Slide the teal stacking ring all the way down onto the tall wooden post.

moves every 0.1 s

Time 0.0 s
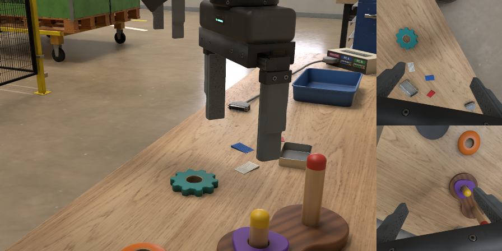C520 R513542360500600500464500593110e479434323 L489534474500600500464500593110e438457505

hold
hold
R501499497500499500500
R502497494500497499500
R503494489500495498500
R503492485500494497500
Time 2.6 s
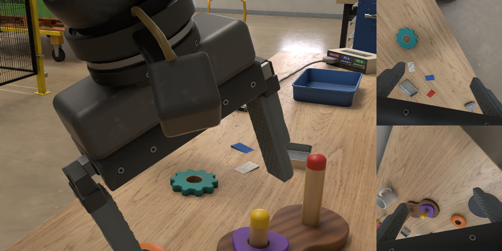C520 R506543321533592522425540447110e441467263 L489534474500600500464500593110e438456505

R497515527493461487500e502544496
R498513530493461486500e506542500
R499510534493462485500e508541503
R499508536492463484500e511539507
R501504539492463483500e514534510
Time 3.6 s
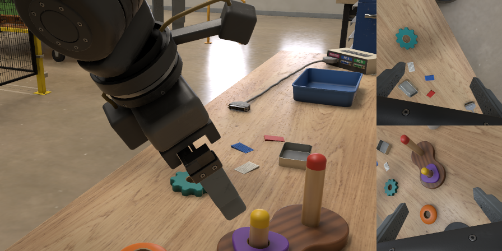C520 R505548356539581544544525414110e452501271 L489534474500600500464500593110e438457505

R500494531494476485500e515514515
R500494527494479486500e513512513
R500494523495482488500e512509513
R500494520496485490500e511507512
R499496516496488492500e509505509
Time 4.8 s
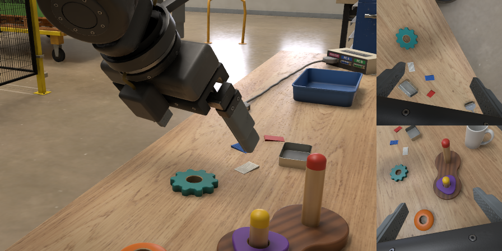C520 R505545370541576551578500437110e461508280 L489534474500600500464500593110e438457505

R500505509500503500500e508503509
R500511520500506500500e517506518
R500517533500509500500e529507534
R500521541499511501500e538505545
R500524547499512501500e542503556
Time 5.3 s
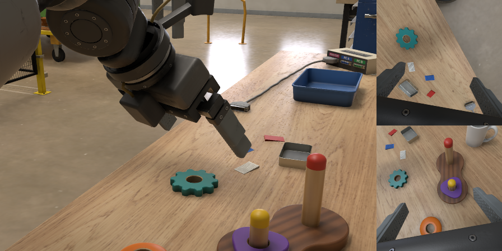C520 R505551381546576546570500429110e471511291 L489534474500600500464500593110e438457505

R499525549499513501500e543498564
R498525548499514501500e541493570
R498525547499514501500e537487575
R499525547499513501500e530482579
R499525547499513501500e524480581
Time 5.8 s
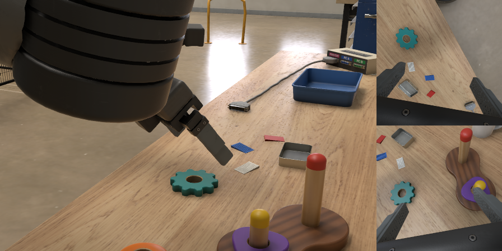C520 R505563405553578533553501415110e489507325 L489534474500600500464500593110e438457505

R498526547499513501500e516479585
R498526546499514501500e509480585
R498526547499514501500e501481585
R498526546499513502500e493483580
R497528544499511502500e487487573
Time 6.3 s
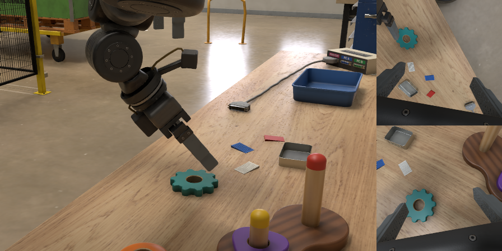C520 R504577429558579519532500405110e492498367 L489534474500600500464500593110e438457505

R498528538500510501500e483493563
R498524530500507500500e485500546
R498518520500504500500e489506527
R499510510
hold
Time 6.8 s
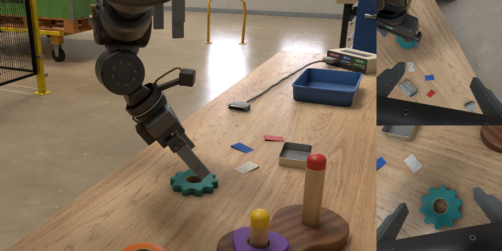C520 R503587442559580513521500402110e485498387 L489534474500600500464500593110e438457505

R500500499
hold
hold
R500506501
R500514501
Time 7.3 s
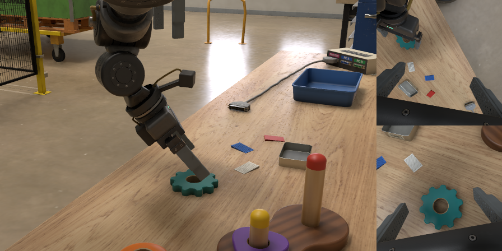C520 R503588442559580513521500402110e485498387 L489534474500600500464500593110e438457505

R500520501
R500520501
R499517501
R499513501
R499507501
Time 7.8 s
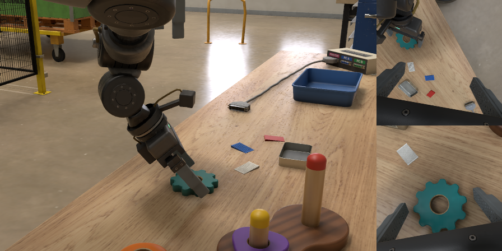C520 R503597442559580513521500402110e484504388 L489534474500600500464500593110e438457505

hold
hold
hold
R500500500500500500460
R500500500500500500460
R500500500500500500460
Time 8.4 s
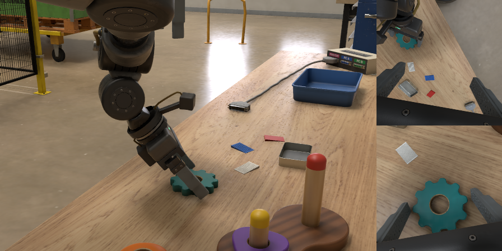C520 R503597443559580513521500402095e484505388 L489534474500600500464500593110e438457505

R500499500500500500460
R500499500500500500460
R500500500500500500490
R500494500500499500490
R500483499500497500490
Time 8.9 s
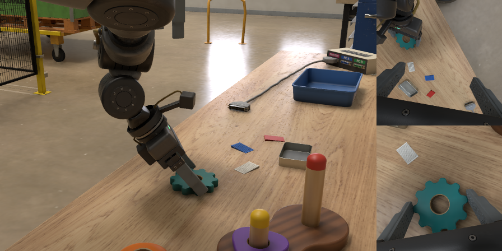C520 R503596443559580513522500403089e484504387 L489534474500600500464500593110e438457505

R506471495500495500500
R515463487500493500500
R524459480500492501500
R529459476500492501500e520461455
R531460474500492500500e515463453
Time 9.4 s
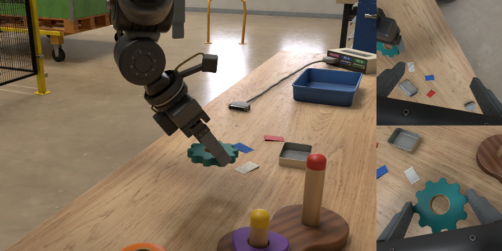C520 R513577435556580520534500406089e492490373 L489534474500600500464500593110e438457505

R531462473500492500500e512465452
R533463472500491500500
R535467470500491500500
R537474468501491500500
R539483466501491500500
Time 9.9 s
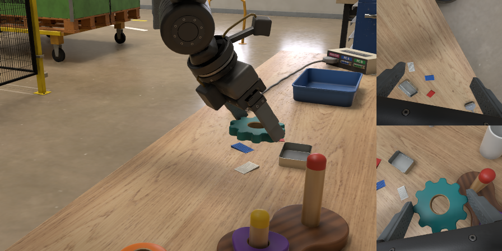C520 R530562420553580529548500412089e495476348 L489534474500600500464500593110e438457505

R541491465500491500500
R540498466500491500500
R535502470500493500500e496501472
R526504477500494500500
R516501487
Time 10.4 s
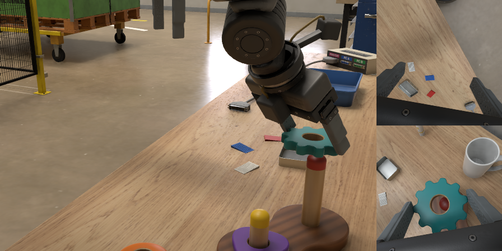C520 R547561406548580535559500419089e493476331 L489534474500600500464500593110e438457505

R506501494
R501500499500500499500
hold
hold
R500507500
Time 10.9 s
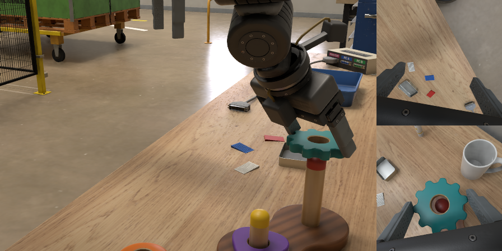C520 R548562405549580535559500419089e493476330 L489534474500600500464500593110e438457505

R500515500
R500521500
R500523500
R500530500
R499539500
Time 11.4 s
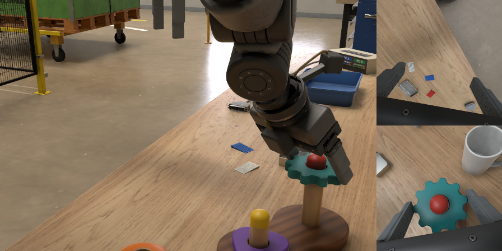C520 R548574405549580535559500419089e494483331 L489534474500600500464500593110e438457505

R499543500
R500542499
R500532499
R500522500
R500514500
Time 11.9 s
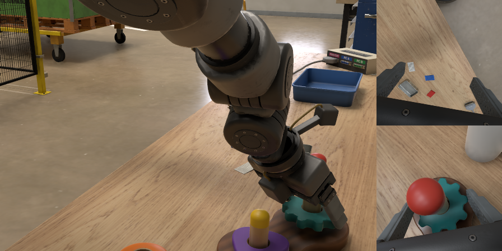C520 R548591405549580535559500419089e493496335 L489534474500600500464500593110e438457505

R499511500e500505505
R499507500
hold
hold
R500501500500500501516
hold
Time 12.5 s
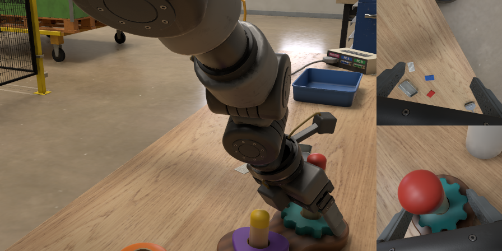C520 R548593405549580535559500419092e493497336 L489534474500600500464500593110e438457505

R500500500
hold
R498493499
R496482498
R492467494
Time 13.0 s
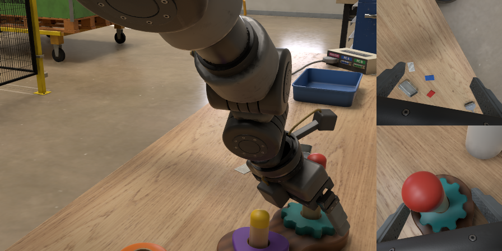C520 R547590405548580535559500419105e493495335 L489534474500600500464500593110e438457505

R487456490
R482449486
R479448485
R481454487e493466476
R485465490
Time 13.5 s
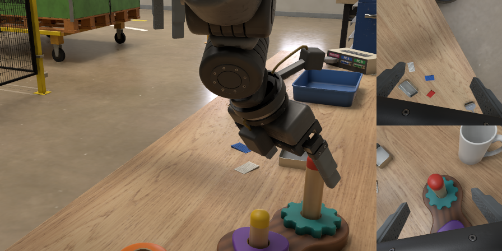C520 R539567399549580536559500419105e491479321 L489534474500600500464500593110e438457505

R491479494
R496491497
hold
hold
hold
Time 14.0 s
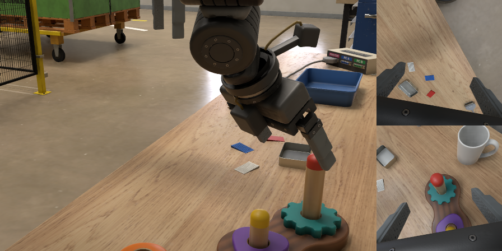C520 R537562397548580535559500419105e490475319 L489534474500600500464500593110e438457505

hold
hold
hold
hold
hold
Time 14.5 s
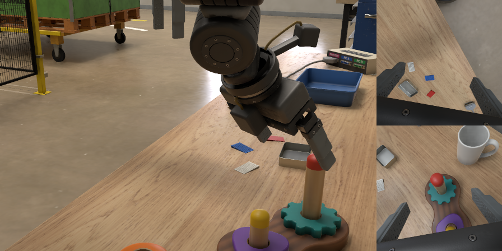C520 R537562397548580535559500419105e490475319 L489534474500600500464500593110e438456505

hold
hold
hold
hold
hold
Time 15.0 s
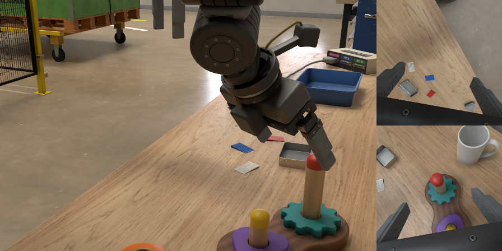C520 R537562397548580535559500419105e490475319 L489534474500600500464500593110e438456505

done
